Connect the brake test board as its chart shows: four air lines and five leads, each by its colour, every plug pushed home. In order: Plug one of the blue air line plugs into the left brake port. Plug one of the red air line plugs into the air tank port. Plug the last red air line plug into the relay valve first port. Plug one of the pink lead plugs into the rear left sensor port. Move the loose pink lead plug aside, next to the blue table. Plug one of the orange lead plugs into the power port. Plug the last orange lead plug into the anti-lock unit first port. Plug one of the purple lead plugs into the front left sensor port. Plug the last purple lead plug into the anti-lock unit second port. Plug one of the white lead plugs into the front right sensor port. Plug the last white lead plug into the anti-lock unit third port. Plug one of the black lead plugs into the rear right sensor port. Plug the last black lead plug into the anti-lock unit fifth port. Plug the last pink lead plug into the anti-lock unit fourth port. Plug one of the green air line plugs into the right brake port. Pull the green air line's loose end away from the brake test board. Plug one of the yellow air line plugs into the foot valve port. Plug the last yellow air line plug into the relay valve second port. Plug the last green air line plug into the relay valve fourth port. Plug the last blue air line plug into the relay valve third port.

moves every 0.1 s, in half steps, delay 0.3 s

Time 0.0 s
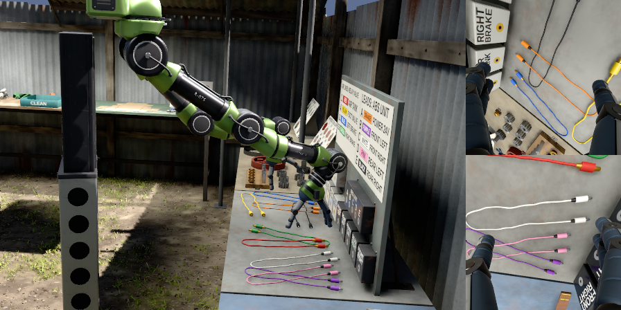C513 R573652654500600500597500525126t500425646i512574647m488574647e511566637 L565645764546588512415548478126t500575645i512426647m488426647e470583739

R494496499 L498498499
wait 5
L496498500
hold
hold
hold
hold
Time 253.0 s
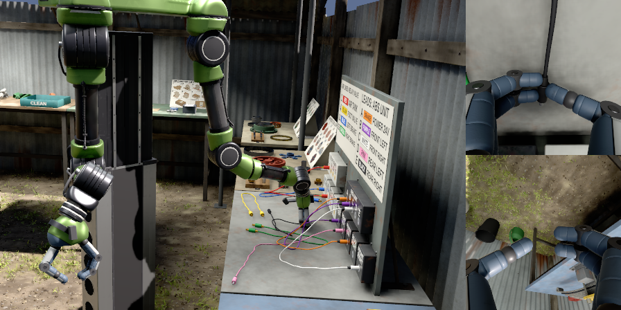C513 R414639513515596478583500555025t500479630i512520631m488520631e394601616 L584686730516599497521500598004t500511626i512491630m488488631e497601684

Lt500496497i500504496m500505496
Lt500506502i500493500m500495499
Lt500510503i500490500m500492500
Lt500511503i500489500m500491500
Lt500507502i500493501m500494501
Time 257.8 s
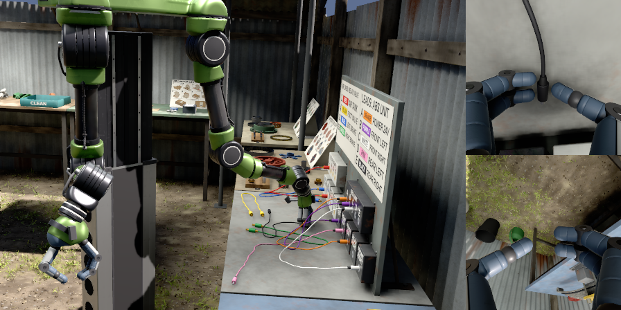C513 R413639513515596478583500555025t500479630i512520631m488520631e394601616 L586687733515599493542500591016t500517629i512484630m488484631e499600686

Lt500501500i500500501m500501500
Lt500494496i500504498m500505497
L498502499t500487490i500510494m500510493
Lt500482486i500514492m500514491
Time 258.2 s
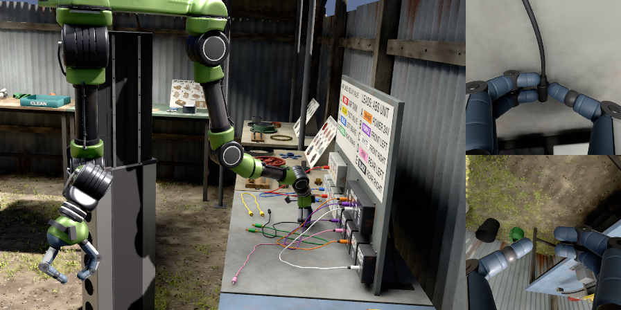C513 R413639513515596478583500555025t500479630i512520631m488520631e394601616 L586686733515599493542500591009t500513629i512488631m488488631e499600686

L497484498503500495500t500483488m500514492
L495458497506500487500
L480426487504498486500t500486491
L462398474495496490500
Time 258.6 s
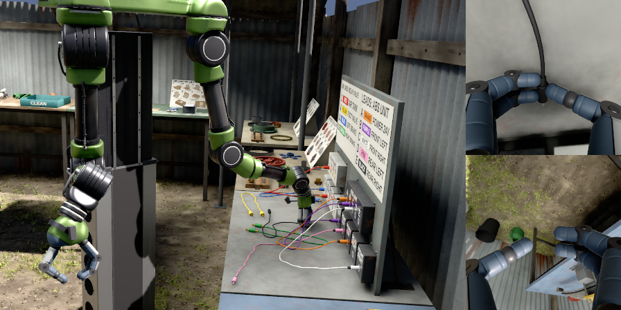C513 R413639513515596478583500555025t500479630i512520631m488520631e394601616 L586687733514599493542500591005t500510626i512489629m488488630e499600686

L440386460486496496500
L424384448477500502500
L415392436474504505500
L413398425471508508500
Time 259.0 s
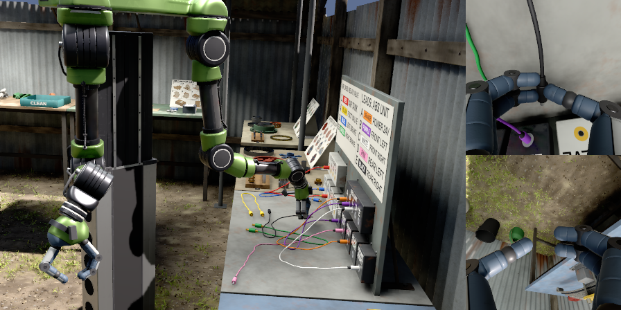C513 R414639513514596478583500555025t500479630i512520631m488520631e394601616 L583674730521598494540497591004t500509625i512488630m488488630e490602681

L414408414470512510500
L420416401470518510500
L426428388469522512500
L435438377471526513500
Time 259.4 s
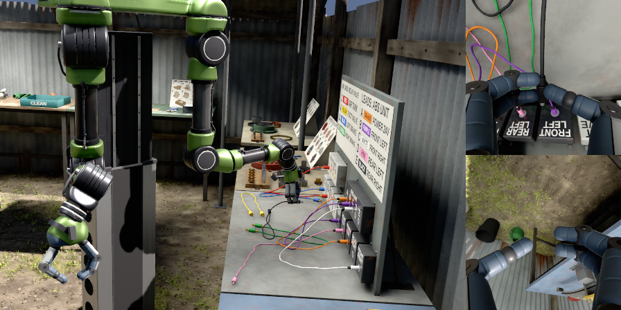C513 R413639513515596478583500555025t500479630i512520631m488520631e394601616 L569656719518596479542511590004t500509625i512488630m488488630e477603675

L445448369474530515500
L456458362478534517500
L467470355481534516500
L478480350484534518500
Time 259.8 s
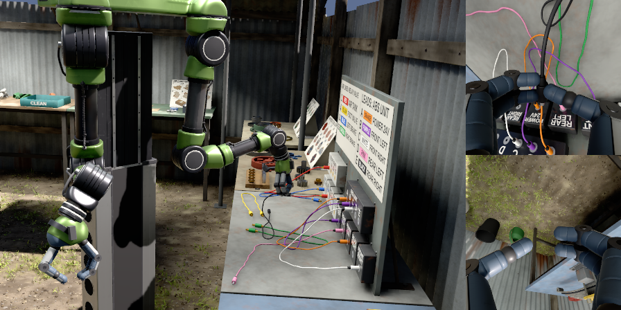C513 R413639513515596478583500555025t500479630i512520631m488520631e394601616 L557644699509592463551528581004t500509625i512488630m488488630e467602670

L489490347489532517500
L502500346495528516500
L513510346502520513500
L524520348505510510500
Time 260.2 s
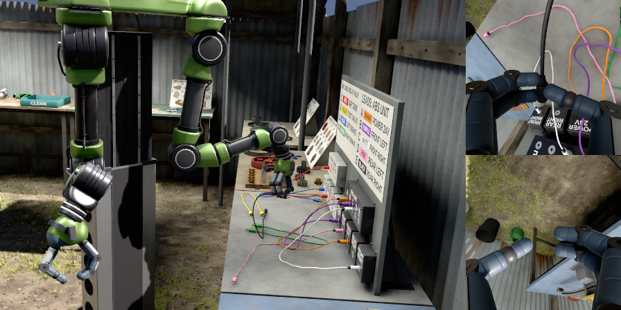C513 R413639513515596478583500555025t500479630i512520631m488520631e394601616 L551638675492588454563541567004t500509625i512488630m488488630e462601672

L543532359511498505500
L564546375516482501500
L587562406519464495500
L604576442524448491500
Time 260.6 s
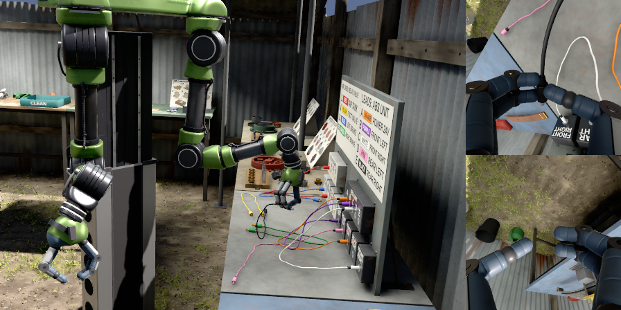C513 R413639513515596478583500555025t500479630i512520631m488520631e394601616 L553640649480588457566544560004t500509625i512488630m488488630e468602678

L611586477528438485500
L610594500533436481500
L604596515536438475500
L600596522540444470500
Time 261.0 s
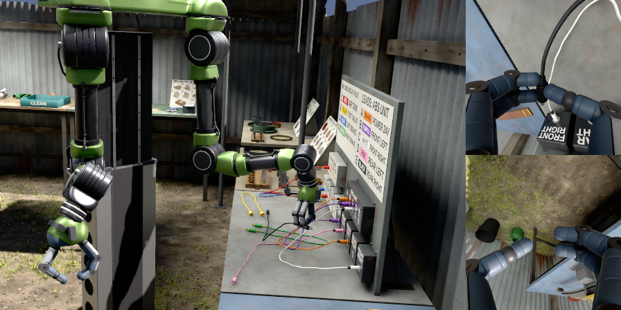C513 R413639513515596478583500555025t500479630i512520631m488520631e394601616 L568652634490593465552534578004t500509625i512488630m488488630e483603674

L592580519535456474500
L580552512528472485500
L561526505517484496500
hold
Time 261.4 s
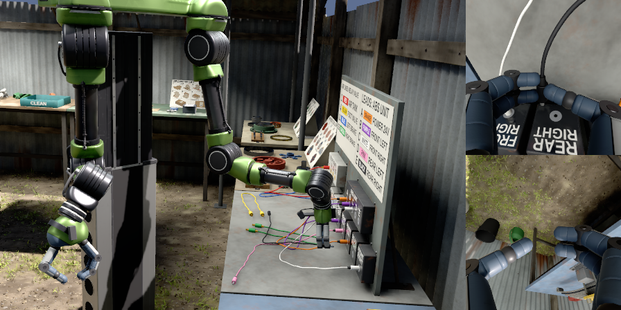C513 R413639513515596478583500555025t500479630i512520631m488520631e394601616 L586668636513598487524510597004t500509625i512488630m488488630e497600667

hold
hold
hold
hold
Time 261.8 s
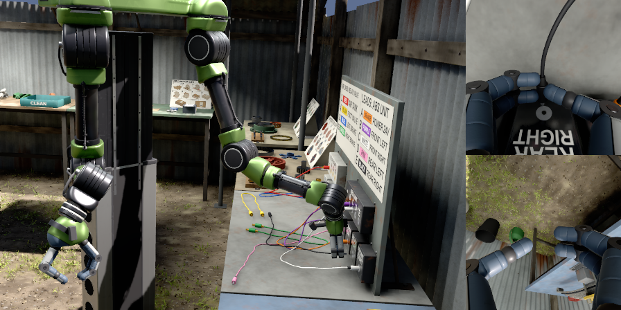C513 R414639513514596478583500555025t500479630i512520631m488520631e394601616 L596674637517599498514500599004t500509625i512488630m488488630e510596660

hold
L509498501
L518498502501498503500
L522498502
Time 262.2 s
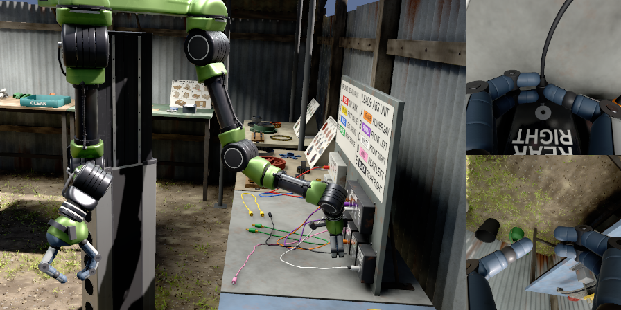C513 R413639513515596478583500555025t500479630i512520631m488520631e394601616 L596673637517599498514500599004t500509625i512488630m488488630e510596660

L522498502
L521498501
L519498500
L516498501
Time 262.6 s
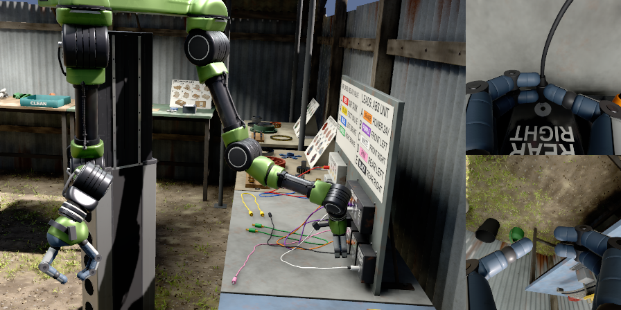C513 R413639513515596478583500555025t500479630i512520631m488520631e394601616 L599674637516599498513500599004t500509625i512488630m488488630e513595659

L516498501
L519496500
L524496499
L524496499
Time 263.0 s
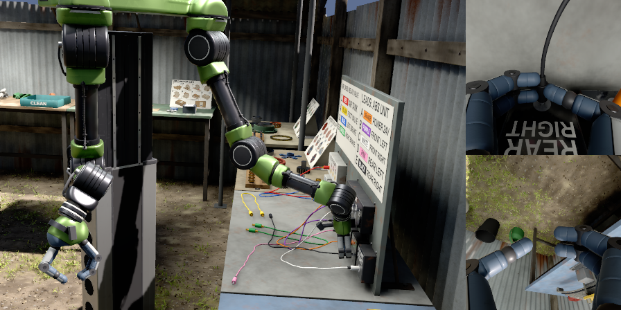C513 R413639513515596478583500555025t500479630i512520631m488520631e394601616 L602674637515599498513500599004t500509625i512488630m488488630e517593657

L527494498
L524494499
hold
L519496500
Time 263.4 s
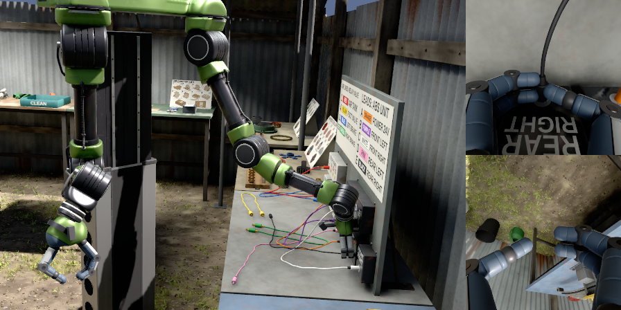C513 R413639513515596478583500555025t500479630i512520631m488520631e394601616 L604673637515599498513500599004t500509625i512488630m488488630e520591656

L517500499
L512500500
L506498499
L500498500
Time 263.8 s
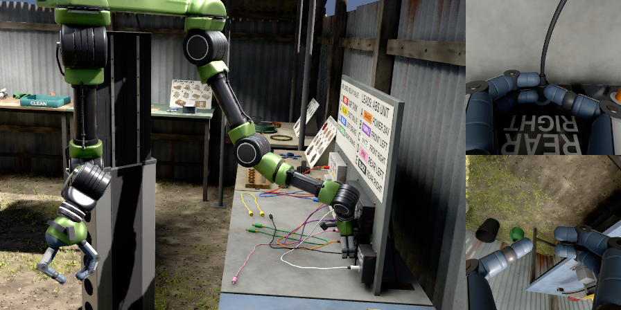C513 R413639513515596478583500555025t500479630i512520631m488520631e394601616 L605674637515599498513499599004t500509625i512488630m488488630e521590656

L496498500
hold
hold
L497498501
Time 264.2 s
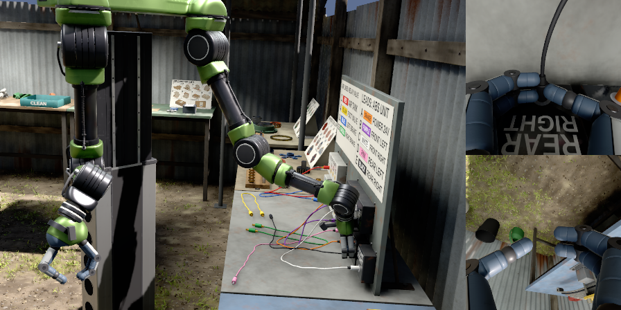C513 R413639513515596478583500555025t500479630i512520631m488520631e394601616 L604674637516599498513500599004t500509625i512488630m488488630e520591656

hold
hold
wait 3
L496498500
hold
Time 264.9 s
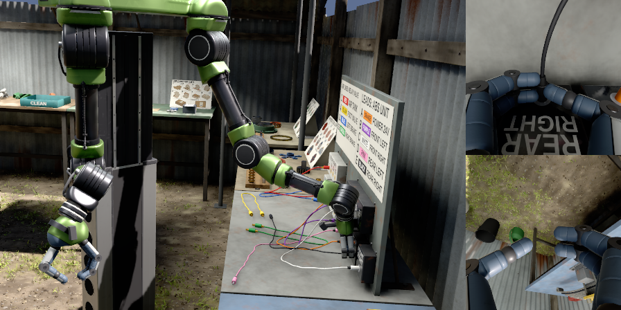C513 R414639513515596478583500555025t500479630i512520631m488520631e394601616 L604673637516599498513500599004t500509625i512488630m488488631e519591657

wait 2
Lt500492495i500509494m500510494
Lt500503501i500499498m500500498
Lt500511504i500492500m500493500
Lt500512504i500491500m500491500
Lt500511504m500492501
Lt500505501m500496500
Lt500501500i500499500m500499500
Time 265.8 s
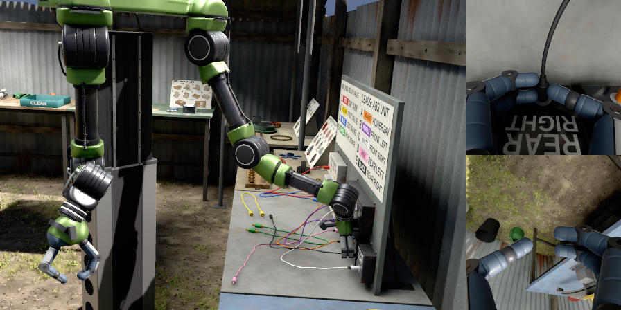C513 R413639513515596478583500555025t500479630i512520631m488520631e394601616 L604673637516599498513500599013t500515627i512485630m488485630e519592657

L496496502t500499500
L479482503495502490500
L453468504488504478500
L418458508485502472500
L390454510482498472500
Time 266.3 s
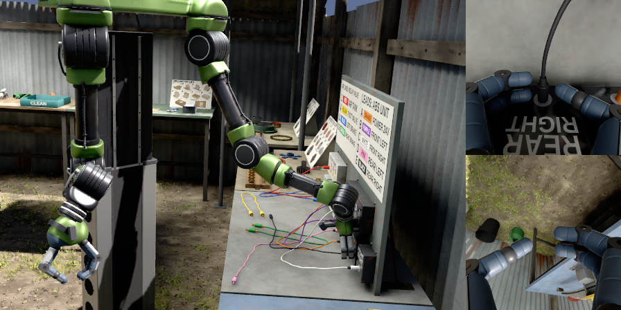C513 R413639513515596478583500555025t500479630i512520631m488520631e394601616 L604673637516599498513500599026t500522630i512479630m488479630e519592657

L368462519484496481500
L362474532486492489500
L374484563489482495500
L396490596489470498500
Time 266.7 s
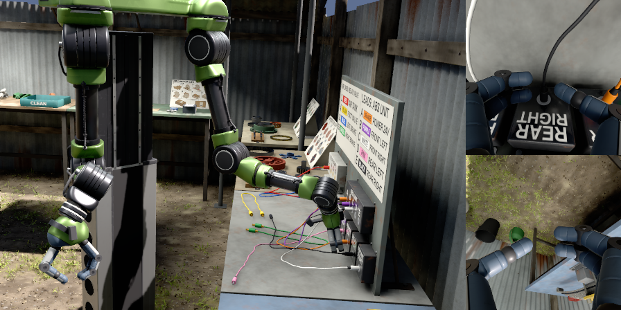C513 R414639513514596478583500555025t500479630i512520631m488520631e394601616 L593668638529595490515506599025t500521630i512479630m488479630e499600665

L420494625492456502500
L439496641493448503500
L453498648493440503500
L462498648494436501500
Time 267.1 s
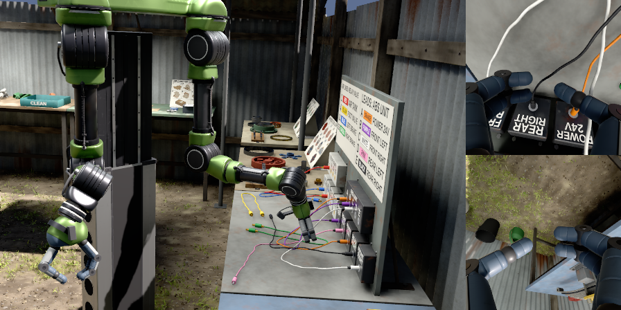C513 R413639513515596478583500555025t500479630i512520631m488520631e394601616 L572664647535593486506512599025t500521630i512479630m488479630e476603678

L468500650494430501500
L472500652494428501500
L473500653496426500500
L473500653496426500500
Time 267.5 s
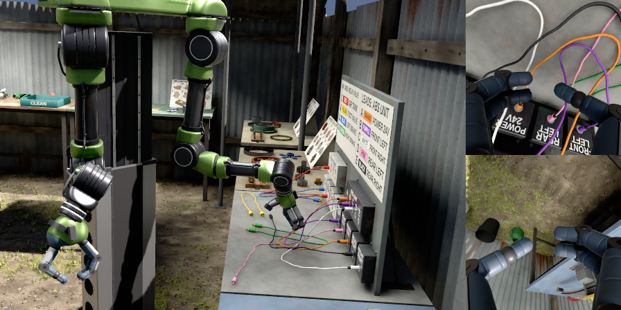C513 R413639513515596478583500555025t500479630i512520631m488520631e394601616 L563663671537593494474517595025t500521630i512479630m488479630e464602680

L473500653496426500500
L473500653496426500500
L474500656497426498500
L474500656498428499500
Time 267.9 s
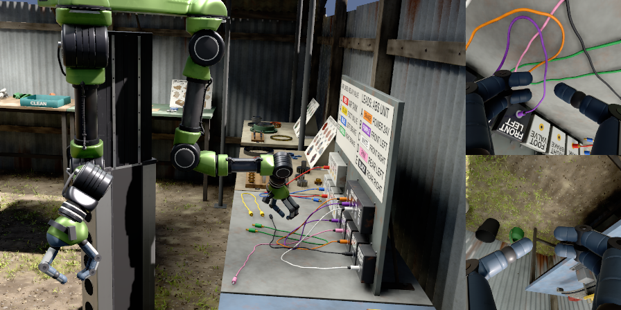C513 R413639513515596478583500555025t500479630i512520631m488520631e394601616 L559663697537593506437521575025t500521630i512479630m488479630e464601675

L474502656497432501500
L474508651496436502500
L479528633492444509500
L485550608486454515500
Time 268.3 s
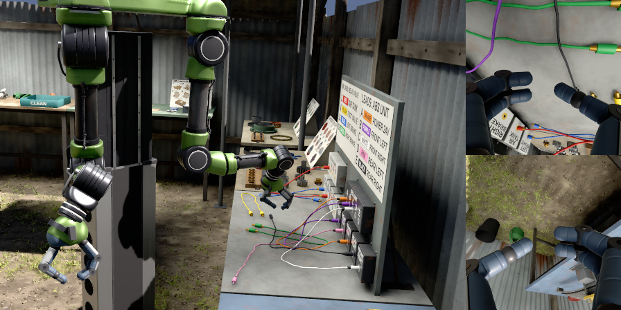C513 R413639513515596478583500555025t500479630i512520631m488520631e394601616 L554663723533593518412523541025t500521630i512479630m488479630e472602673

L493564569482468522500
L497564536484482523500
L498544511488494516500
hold
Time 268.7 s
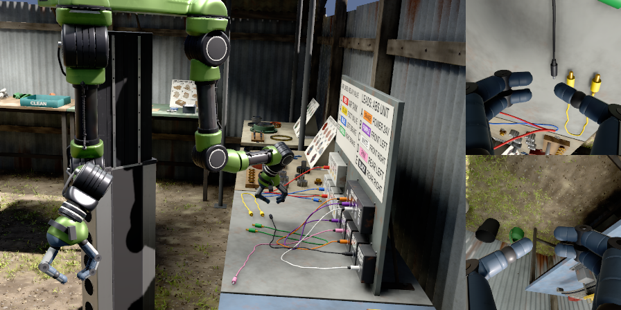C513 R413639513515596478583500555025t500479630i512520631m488520631e394601616 L551668746522595522402521508025t500521630i512479630m488479630e487602682

hold
hold
hold
hold
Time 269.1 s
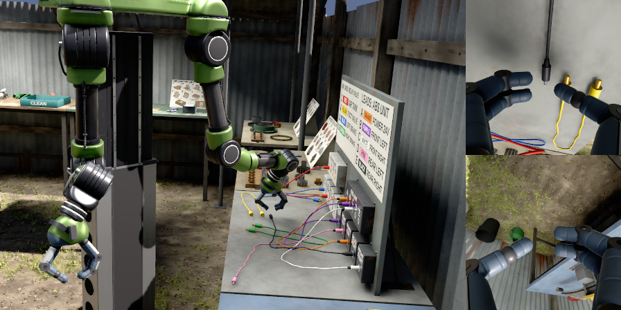C513 R414639513515596478583500555025t500479630i512520631m488520631e394601616 L550677751511598516401511499025t500521630i512479630m488479630e496600689

hold
hold
L500500500
hold
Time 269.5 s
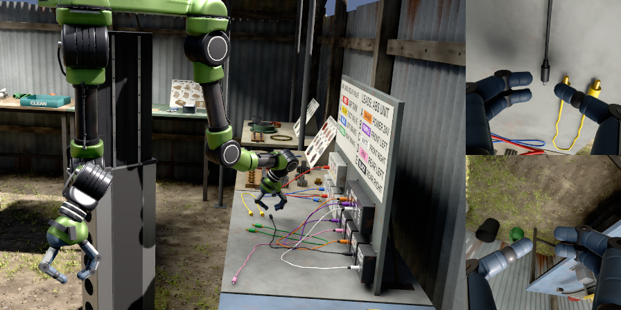C513 R413639513515596478583500555025t500479630i512520631m488520631e394601616 L550676750511598516401511499025t500521630i512479630m488479630e496600690

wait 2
L500518500
L500538500
L498554499
L497554501500502500500
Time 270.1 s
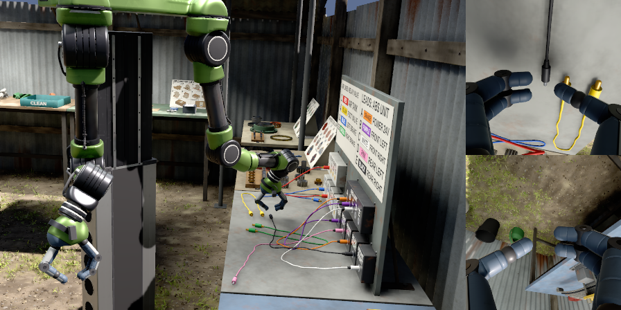C513 R413639513515596478583500555025t500479630i512520631m488520631e394601616 L550677750511598516401511499025t500521630i512479630m488479630e496600690

L497538501
hold
hold
hold
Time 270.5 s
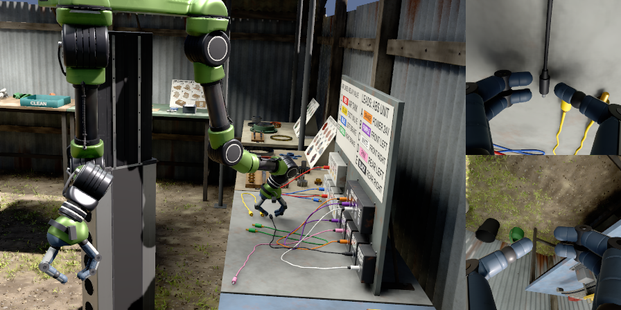C513 R413639513515596478583500555025t500479630i512520631m488520631e394601616 L550684750510598516401511500025t500521630i512479630m488479630e498599691

hold
hold
Lt500496501i500505500m500505500
hold
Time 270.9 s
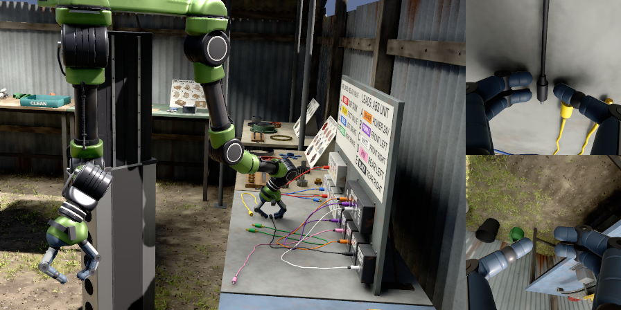C513 R413639513515596478583500555025t500479630i512520631m488520631e394601616 L550686750510598516401510500024t500520629i512479630m488479630e499599692

Lt500496501i500505500m500505500
Lt500496501i500505500m500505500
Lt500496501i500505500m500505500
Lt500496501i500505500m500505500
Lt500498501i500505500m500505500
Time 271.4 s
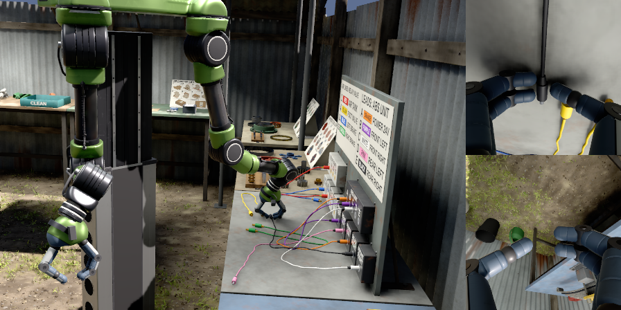C513 R413639513515596478583500555025t500479630i512520631m488520631e394601616 L550686750510598516401510500014t500516629i512484630m488484630e499599692

Lt500497499i500502499m500502499
Lt500490493i500507495m500507495
Lt500484488i500512492m500512492
L498486499505500496500t500483486i500513491m500514491
